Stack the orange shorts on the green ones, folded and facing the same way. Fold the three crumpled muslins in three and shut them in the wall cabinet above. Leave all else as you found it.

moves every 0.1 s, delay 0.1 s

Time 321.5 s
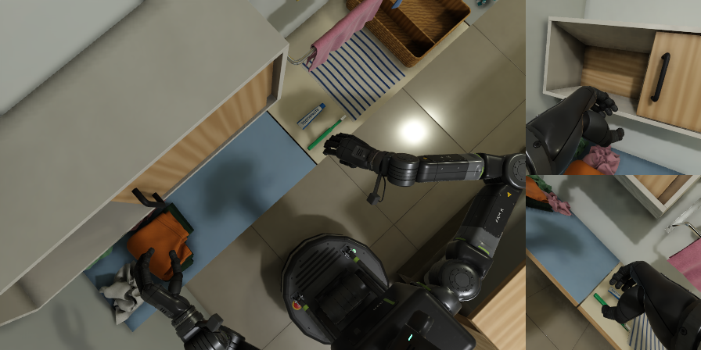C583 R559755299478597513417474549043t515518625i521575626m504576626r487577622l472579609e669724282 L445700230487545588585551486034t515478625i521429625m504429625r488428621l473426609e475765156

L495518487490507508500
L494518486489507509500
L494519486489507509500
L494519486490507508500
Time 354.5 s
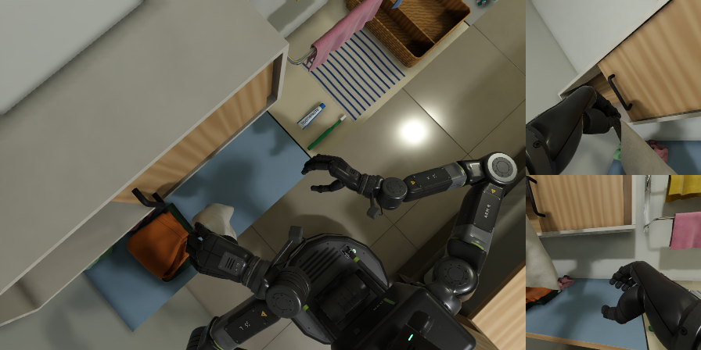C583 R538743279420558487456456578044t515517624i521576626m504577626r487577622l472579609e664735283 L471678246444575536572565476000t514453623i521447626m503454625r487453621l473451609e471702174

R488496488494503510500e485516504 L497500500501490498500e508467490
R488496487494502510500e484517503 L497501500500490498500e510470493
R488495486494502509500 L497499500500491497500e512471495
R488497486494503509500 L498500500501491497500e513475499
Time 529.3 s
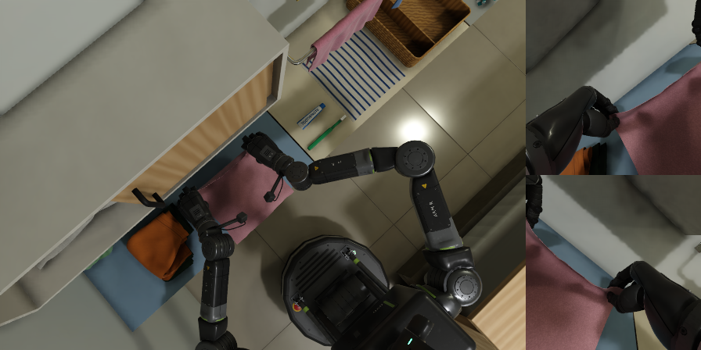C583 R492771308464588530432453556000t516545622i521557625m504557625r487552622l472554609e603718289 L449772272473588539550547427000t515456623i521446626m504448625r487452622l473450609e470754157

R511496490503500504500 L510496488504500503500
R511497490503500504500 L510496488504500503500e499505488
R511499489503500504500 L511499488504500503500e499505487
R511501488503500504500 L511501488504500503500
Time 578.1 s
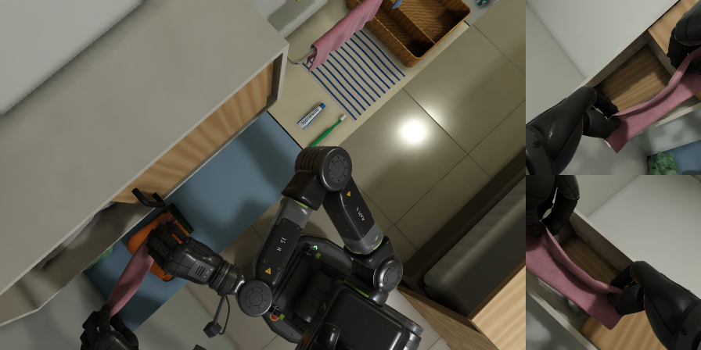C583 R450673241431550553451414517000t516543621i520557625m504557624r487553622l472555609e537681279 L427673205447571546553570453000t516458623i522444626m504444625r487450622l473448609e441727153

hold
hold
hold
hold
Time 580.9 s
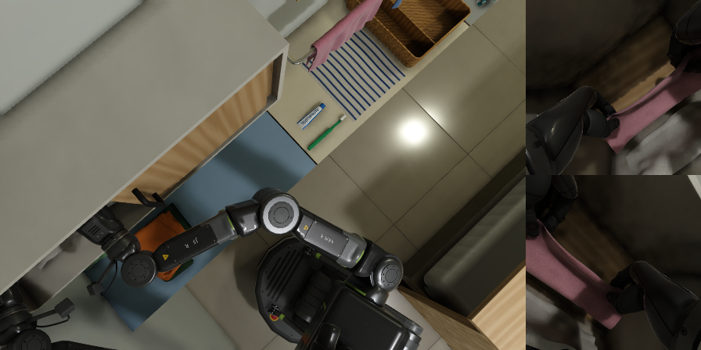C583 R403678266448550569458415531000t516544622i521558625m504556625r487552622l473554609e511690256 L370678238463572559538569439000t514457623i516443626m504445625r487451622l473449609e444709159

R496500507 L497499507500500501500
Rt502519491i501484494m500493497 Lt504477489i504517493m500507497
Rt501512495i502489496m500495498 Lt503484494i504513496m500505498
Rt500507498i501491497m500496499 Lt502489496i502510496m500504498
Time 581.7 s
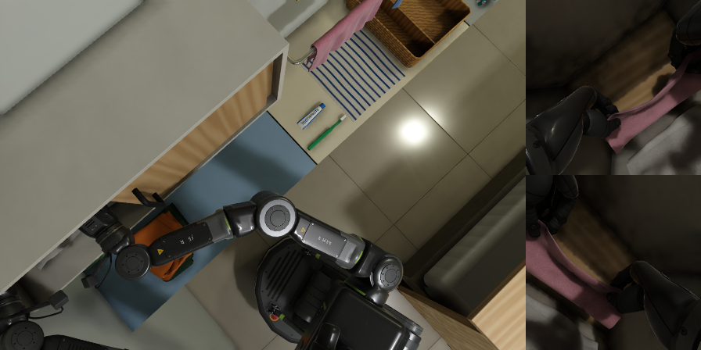C583 R399679270449550570458414531000t516543622i521557625m504556625r487551622l473553609e509691254 L366679241464572559538569439000t516458624i521444626m504445625r487451622l473449609e447701161

hold
hold
hold
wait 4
R500502503 L501503502
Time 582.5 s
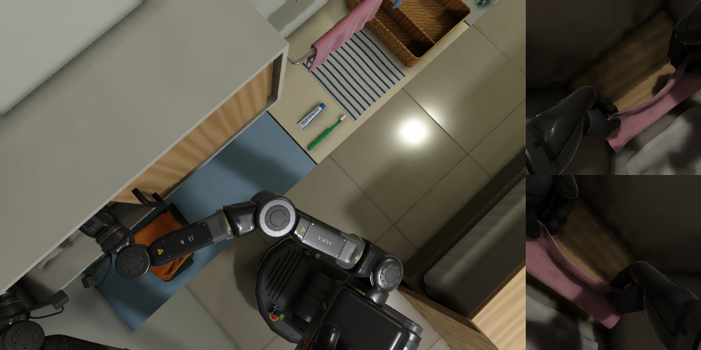C583 R399679270449550570458414531000t517543622i521558625m504556625r487550622l473552609e509691254 L366679241464572559538569439000t516458624i521444626m504445625r487451622l473449609e447701161

R498506506 L499507505501500501500
R497508507 L498509506502500501500
R498507505 L499508505
R499507503 L500507503501500501500
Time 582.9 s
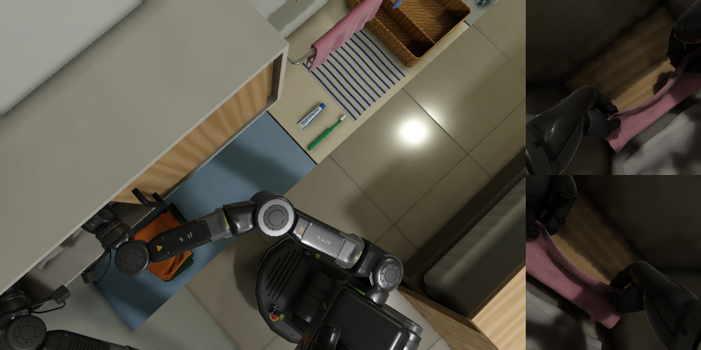C583 R398682272449550570458414531000t517543622i521558625m504556625r487550622l473552609e509693254 L365682243463571560537571440000t516458624i521444626m504445625r487451622l473449609e447702162

R501507501 L502507501501500501500
R502508500 L503508499502500501500
R503508499 L504508498
R504508498 L504508497
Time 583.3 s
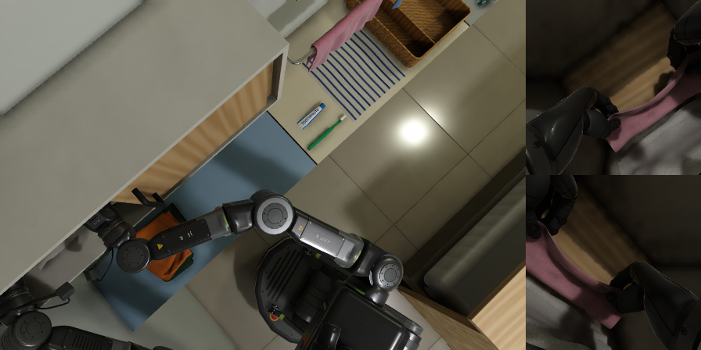C583 R397685272448550570458414530000t517543622i521558625m504556625r487550622l473552609e508695255 L364686244462569562536572441000t516458624i521444626m504445625r487451622l473449609e446707162

R505507497 L505507496501500501500
R506505497 L507506495
R506504495499499500500 L507506494
R508504495498498500500e504497506 L508504494501500500500
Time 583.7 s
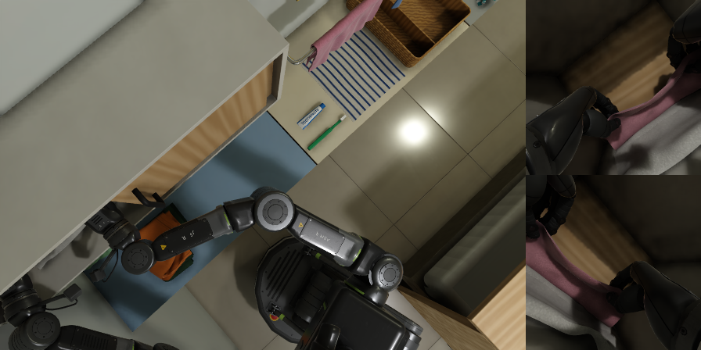C583 R399689271448550570458414531000t517543622i521558625m504556625r487550622l473552609e509696257 L366689242461568562536573442000t516458624i521444626m504445625r487451622l473449609e444716161

R509504494e505497506 L509504494
R509503494499498500500e505499507 L509503493
R509503493498498500500e504502507 L508503493500500501500
R509503494498498500500 L508504493501500501500
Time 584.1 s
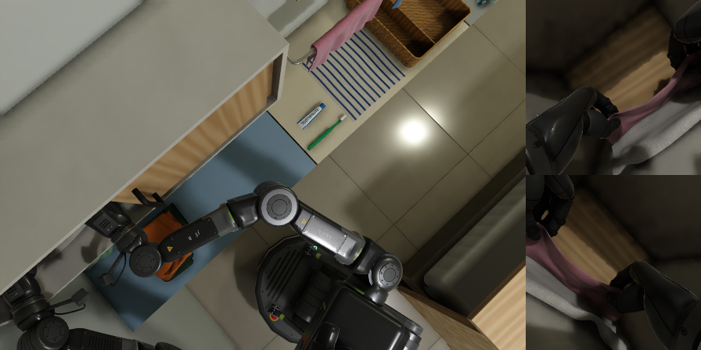C583 R402691268446551567457415531000t517543622i521558625m504556625r487550622l473552609e511695260 L369691239461567563536574443000t516458624i521444626m504445625r487451622l473449609e443724159

R508503493498497500500 L509504493
R507505495498497500500 L508505493
R507504495499497501500 L507504494e497510490
R508504494499497500500 L507504494501500501500e496510488
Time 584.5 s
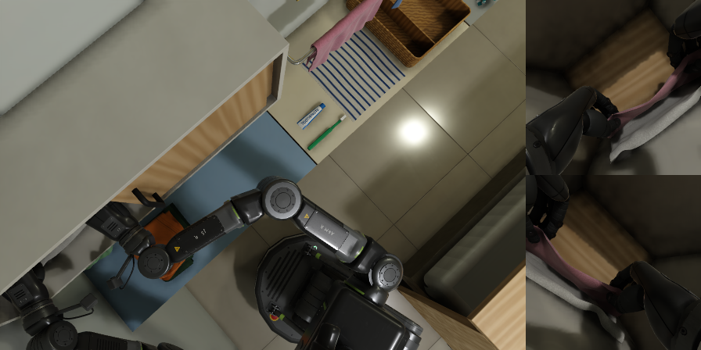C583 R404693266444553564456416532000t517543622i521558625m504556625r487550622l473552609e513696264 L371693237461567563535575444000t516458624i521444626m504445625r487451622l473449609e443731156

R508504495498498500500 L507504494e497510489
R505502496 L506501496
hold
hold
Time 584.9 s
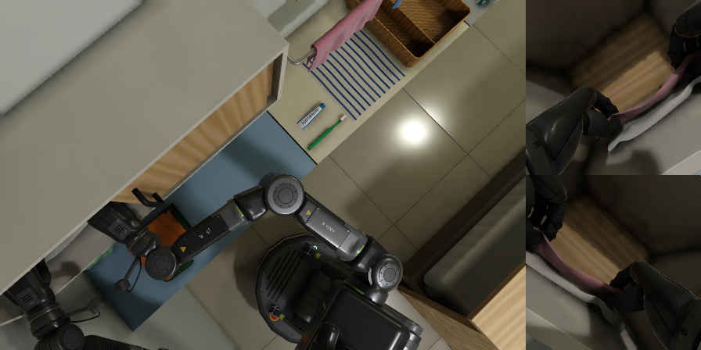C583 R406695263442554561456416532000t517543622i521558625m504556625r487550622l473552609e515697266 L373695235460566564535575444000t516458624i521444626m504445625r487451622l473449609e441735152

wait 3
L501498500
L500497500
hold
hold
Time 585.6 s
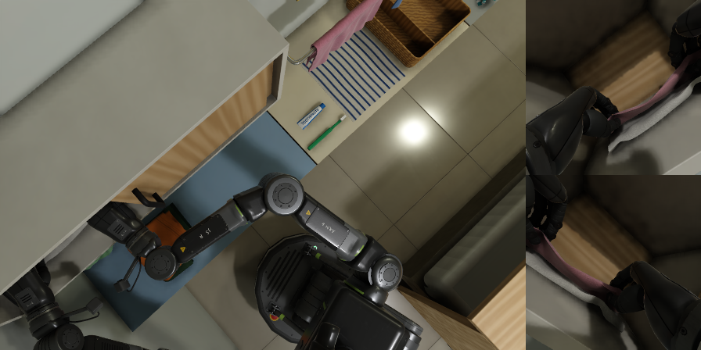C583 R406695263442554561456416532000t517543622i521558625m504556625r487550622l473552609e514697266 L373695235460566564535575444000t516458624i521444626m504445625r487451622l473449609e441734152

hold
R503499499500499500500 L503500499
R504500498 L504501498501500501500
R504500498500499501500 L504501497
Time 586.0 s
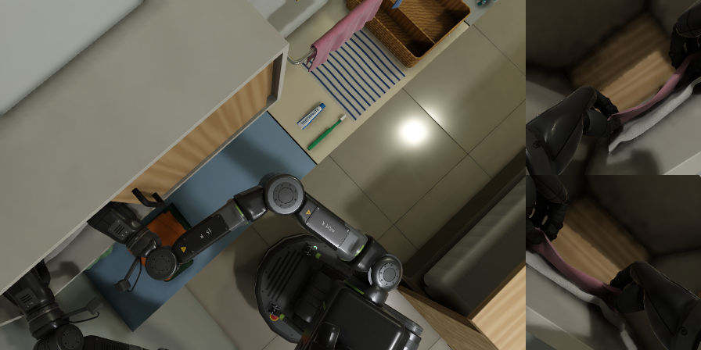C583 R406695263441554560455416532000t517543622i521558625m504556625r487550622l473552609e515697266 L373695234460566564535575444000t516458624i521444626m504445625r487451622l473449609e441735152

R504500498499499501500m500496498 L504500497
R503498498499499500500t500504499i500493498m500497499r500502500l500502500 L503498498t500492497i499507497m501503499r500498500l499498500
R502496498499499499500t499497500i500498499m500501499r500506500l500505500 L502496499t499500499i499502498m500500499r500494500l500495500
R502494498t499491502i500502500m500504500r500510500l500506500 L502495499t499507501i500497500m500496500r500490500l500490500
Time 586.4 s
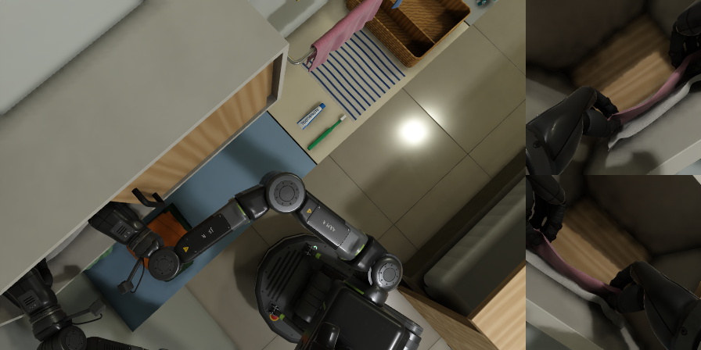C583 R407695262441554559455416532000t516543623i521557625m504556625r487552622l473554609e515697267 L374695233460565565534576445000t516458624i521444626m504445626r487450622l472448609e441737151

R502494498499499499500t499492502m500503500r500507500l500506500 L503496498t499505501i500499500m500498500r500493500l500495500
R503495497t499490501i500506500m500506500r500507500l500506500 L503496498t500510501i500493500m500493500r500492500l500494500
R504495497499500500500t499496500i500503500m500502500r500503500l500505500 L503496497499500499500t500503500i500498500m500498500r500497500
R505496496499500500500t500495500i500505500m500505500r500505500l500507500 L504496497t500506500i500494500m500494500r500494500l500493500
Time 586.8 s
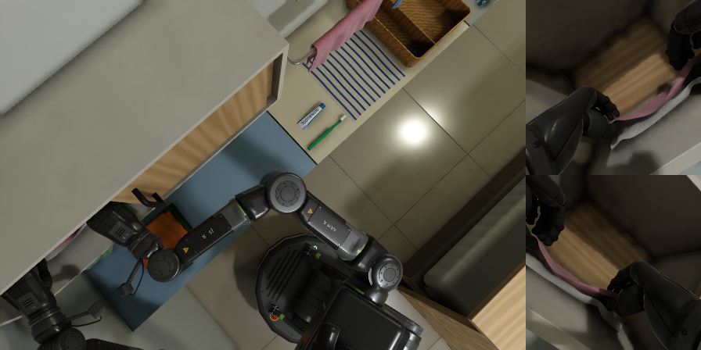C583 R408693261441556558454417532014t515532624i521561625m504561625r487561622l473562609e515696267 L374694233460565565534576445012t515467625i521440625m504439625r487439622l473439609e441736151

R505496495t500498500i500503500m500503500r500503500l500504500 L506496496t500502500i500498500m500498500r500498500l500496500
R508496494t500496500i500504500m500504500r500504500l500505500 L508497493t500505500i500495500m500495500r500495500l500494500
R511497491l500502500e502495500 L510497491t500502500i500498500m500499500r500498500l500498500
R513497489t500496500i500503500m500503500r500503500l500503500e503495501 L512498489t500504500i500496500m500496500r500496500l500496500
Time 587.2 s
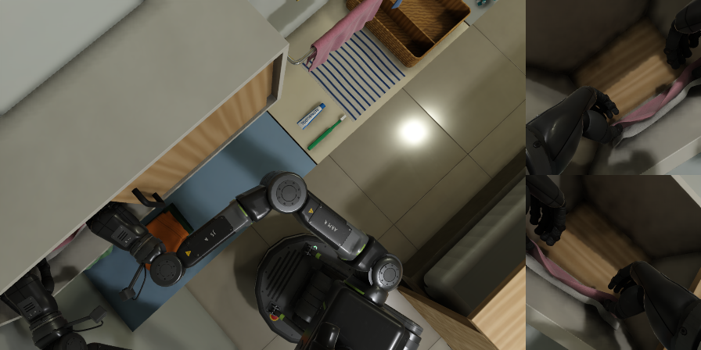C583 R410692258441556557454418533022t515529624i521565625m504565625r487566622l473568609e516695267 L376693230460566564535575444021t515471624i521436625m504435625r487435622l473433609e441736149

R513497487l500502500e502496500 L514497487t500502500i500498500m500498500r500498500l500498500
R512499488499500499500i500502500m500502500r500502500l500502500e500498501 L514499488t500503500i500497500m500497500r500498500l500497500
R512498488e501497499 L514496489
R513499487e500498499 L515498489r500499500
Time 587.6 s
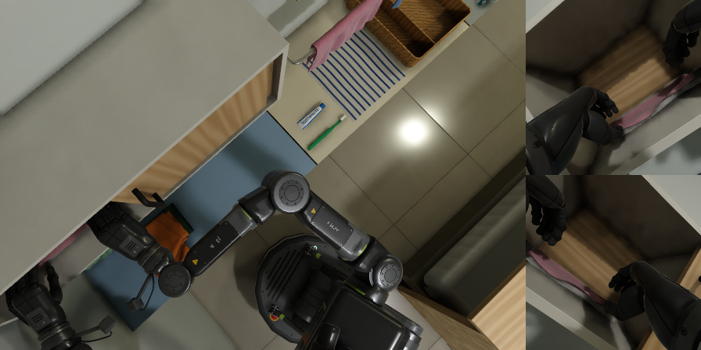C583 R414692253441557557453418533027t515526624i521568625m504568625r487569622l473570609e517693267 L382693225460566564535576444027t515474624i521432625m504432625r487432622l473430609e441740146

R512499487e499499498 L516498490
R508499492e499499498 L511498494
R503499497 L505499498
hold
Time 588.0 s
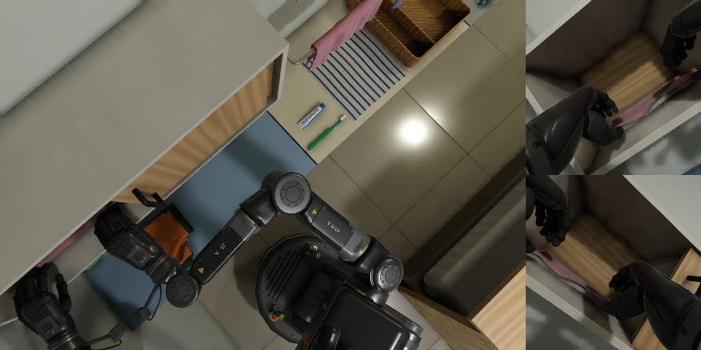C583 R418692249441557557453418533028t515526624i521568625m504568625r487569622l473570609e517692267 L386692221460566564535576444028t515475624i521432625m504431625r487431622l473429609e441743143

hold
hold
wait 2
R503499501
hold
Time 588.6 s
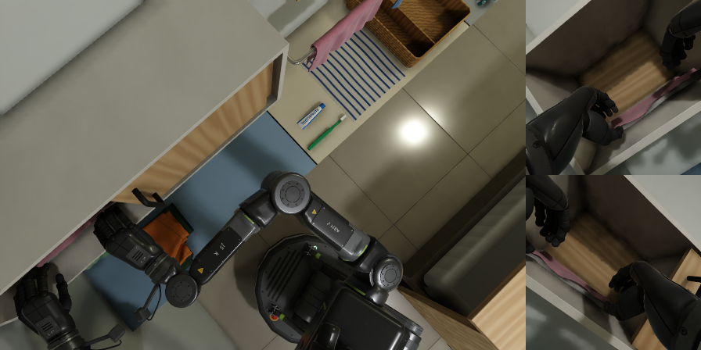C583 R418692249441557557453418533028t515526624i521568625m504568625r487569622l473570609e517692267 L386693221460566564535575444028t515475624i521432625m504431625r487431622l473429609e441743143

hold
hold
R510499492500498500500 L511496496
R520499485499495499500 L521494492500499500500
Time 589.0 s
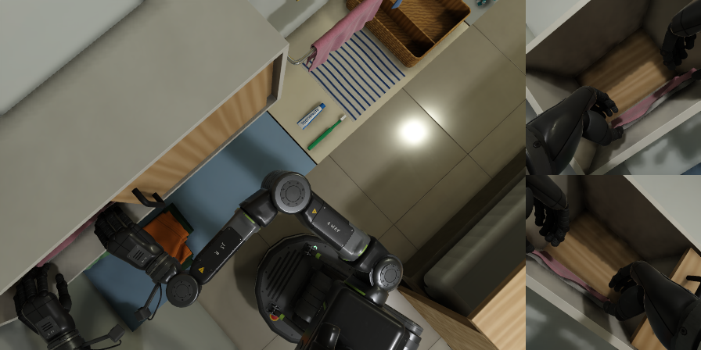C583 R418692249441557557453418533028t515526624i521568625m504568625r487569622l473570609e517692267 L386693222460566564535575444028t515475624i521432625m504431625r487431622l473429609e441743143

R525499483498494499500 L525494490500498500500
R525500486498495499500e510496509 L524495491
R524502489498495499500 L521497492500499500500
R524502491499495499500 L518498492500498500500t500501500i500499500m500499500r500499500l500499500
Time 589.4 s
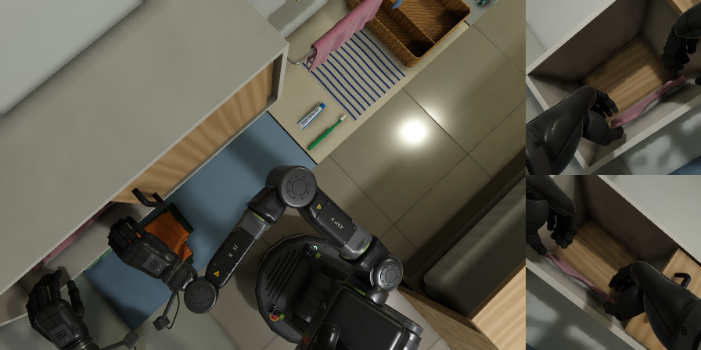C583 R427692242438559551450419531028t515526624i521568625m504568625r487569622l473570609e521691271 L395691218459566564536575445028t515475624i521432625m504431625r487431622l473429609e441745141

R523503493498495498500 L517498493
R523504495498495498500t500501500 L517499494499499500500
R525508499498495498500t501500500 L516506494498499500500
R527513502498495497500r500499500e517505517 L515516495497498500500t500501500r500499500
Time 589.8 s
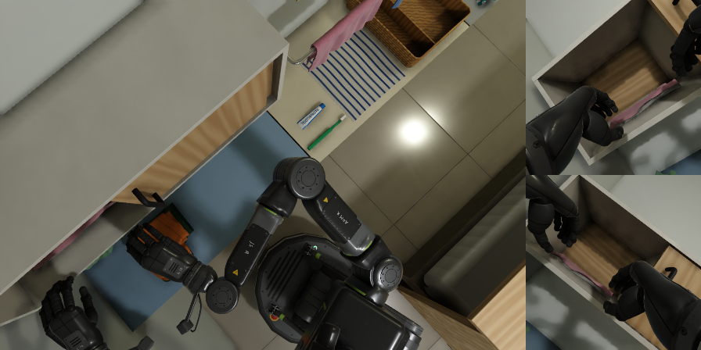C583 R436694239435561545446421529028t515526624i521568625m504568625r487569622l473570609e525691276 L402691214458566563537575446030t515475624i521431625m504431625r487430622l473428609e441747139

R529518505497496496500t500500501i500499500m500499500e519507519 L514527496497498500500
R531522508497496496500t499500500i500501500m500501500l500499500e521510521 L512535496497499500500i500499500m500499500l500499500
R530525512497496496500t500505499i500498500m500499500e525515522 L510540496497499500500
R528527516497496496500t500501500i500499500e529518524 L507541497497498500500t501501500
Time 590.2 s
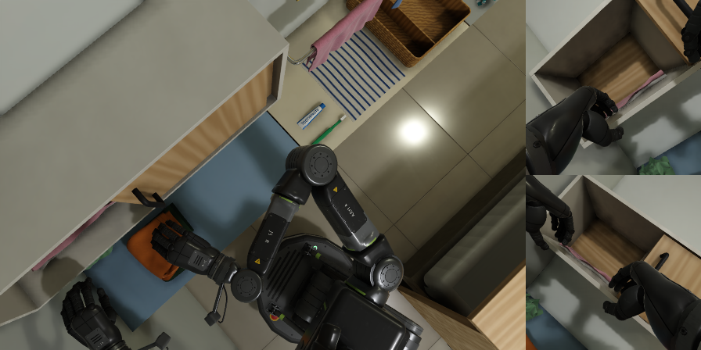C583 R448702240435566538441425528027t515526625i521568625m504568625r487568622l473570609e534695284 L407702212456568559538573444031t514476624i521430625m504430625r487429622l473428609e444755135

R525525519497497495500e531517523 L504538500496498500500
R523523521496498495500t500499500e532516520 L500534502495498499500
R521526524496498494500t500499500e536518520 L496536505494498498500
R519526527496498494500 L492535508494498498500i500499500m500499500r500499500l500499500
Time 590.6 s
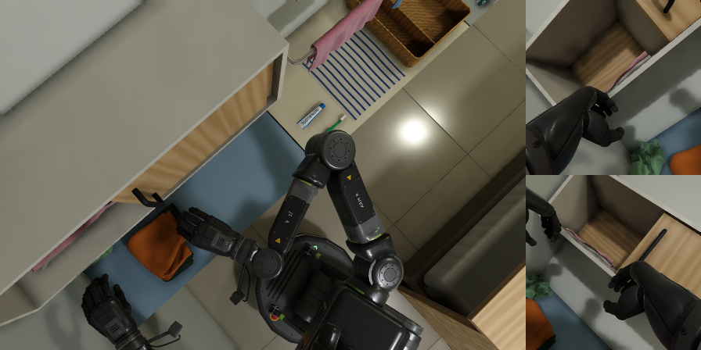C583 R459713248438571532435430529025t515527624i521567625m504567625r487568622l473570609e546702293 L408719212455571554540570441032t515477624i521430625m504430625r487429622l473427609e449766130

R518526529496498494500 L490535510494498499500
R517525528496498494500t500501500r500499500 L488534510494498499500t500501500
R516524527496497494500t500501500 L487532511494497499500
R515522526496497494500t501500500 L487530512494497498500
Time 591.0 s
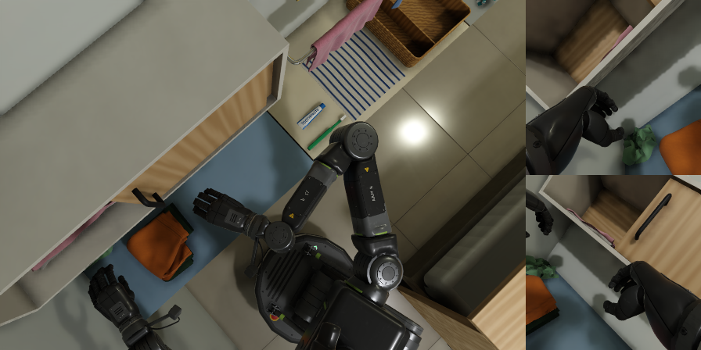C583 R466724258443578526429437530026t515527624i521567625m504567625r487568622l473570609e563710300 L405732215455576547543564437033t515477624i521429625m504429625r487429622l473426609e453771129

R512520525497499495500t500499500e535508504 L487526512495498498500
R510518523498500495500 L486524512495498499500r500499500
R509515521498500495500 L484522513495498499500
R509516520498500495500t500501500 L483522515495498498500
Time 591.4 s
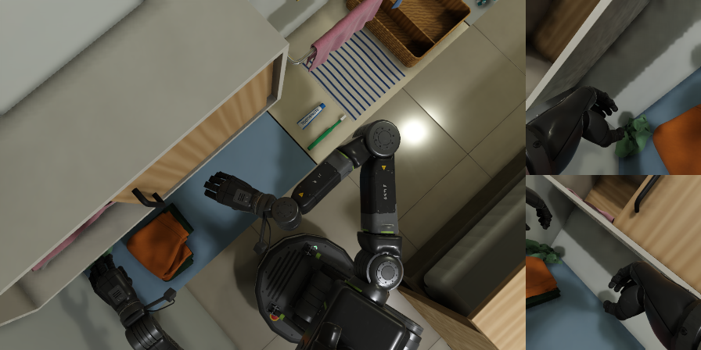C583 R471734269449583521423444531025t515527624i521567625m504567625r487567622l473570609e578715301 L399745220456581539547558433034t515478624i521429625m504429625r487428622l473426609e454772132

R508515521498500496500i500499500 L482520516496498498500
R507514521498500496500 L482519518496498499500i500499500m500499500l499499500
R506513520498500495500 L480518519496498499500
R505512519498500495500 L479517520495498499500l500499500
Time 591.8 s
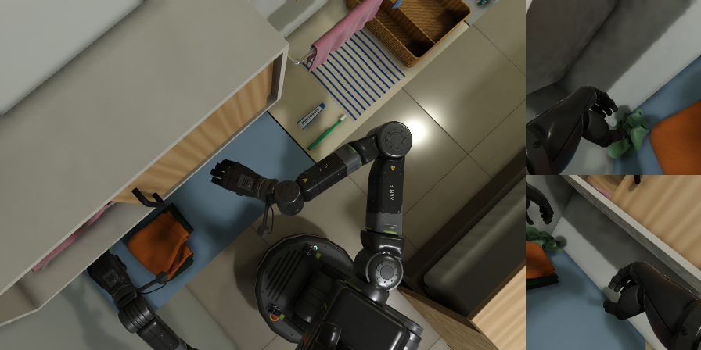C583 R475742279455588518419452533024t515527624i521566625m504567625r487567622l473570609e587717301 L390756228457585530551551431034t515478624i521428625m504428625r487428622l473426609e454770138

R504511519499500496500 L477516520495498498500
R503511519499500496500 L476514522496498498500t500501500e494480524
R501509517498500495500 L475512523496497499500e494475527
R500507516498501496500 L476509523496497499500
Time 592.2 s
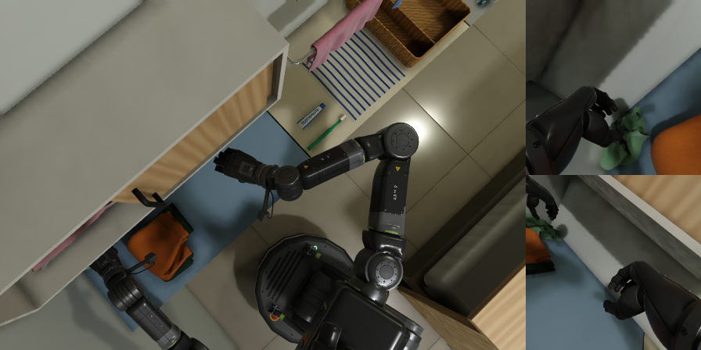C583 R477747288461591516416458534024t515527624i521566625m504567625r487567622l473570609e591719300 L380764237459588523555544428035t515478624i521428625m504428625r487428622l473425609e452764148

R500503510 L485504514
R501501502500500499500
R501498498
hold
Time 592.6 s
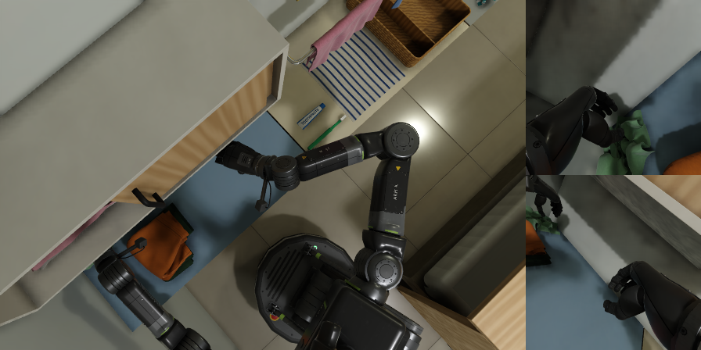C583 R477750293465593514414462535024t515527624i521566625m504567625r487567622l473570609e592719300 L374767244460590518557540428036t515478624i521428625m504428625r487428622l473425609e451756156

L500499499
hold
R499499499
R498499498
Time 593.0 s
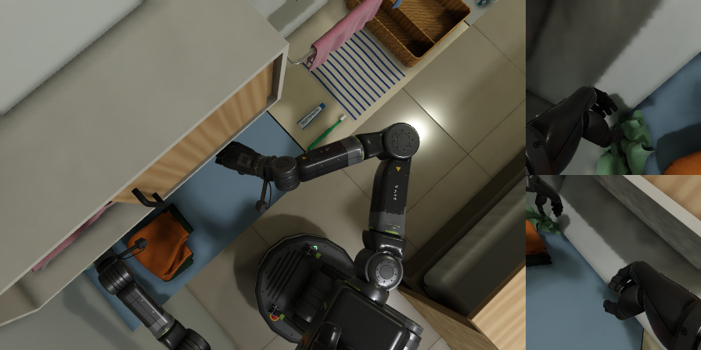C583 R477750293465593514414462535024t515527624i521566625m504567625r487567622l473570609e591719300 L374767243459589518557541428036t515478624i521428625m504428625r487428622l473425609e451756156

hold
hold
hold
L497505502499500499500
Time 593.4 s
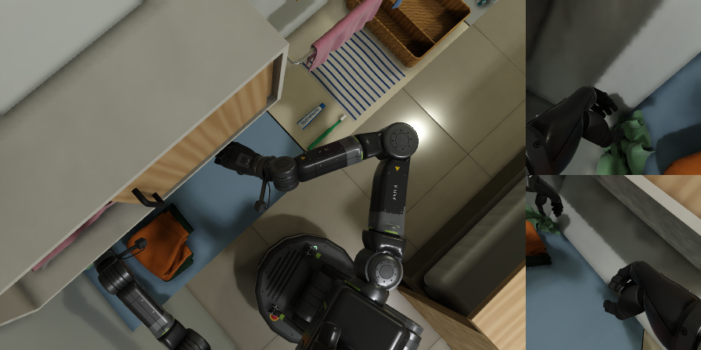C583 R477750293465593514414462535024t515527624i521566625m504567625r487567622l473570609e591719300 L374767243459589519557541428036t515478624i521428625m504428625r487428622l473425609e451756156

L493510506498500499500
L492512509498500499500
L493511509498500499500
L494511506498500498500
